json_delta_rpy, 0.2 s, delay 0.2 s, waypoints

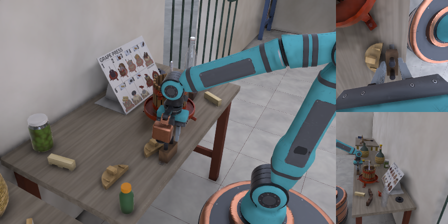R 398 214 84, 0 0 -100, -87 -50 0, 34. Camera -298 899 837, 61 -58 -55, -67 -74 4

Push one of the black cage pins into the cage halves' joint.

{"arm": {"position": {"x": 0.2, "y": 0.1, "z": -2.6}, "rotation": {"roll": 0.5, "pitch": 0.0, "yaw": -0.4}, "grip": 0.00}}
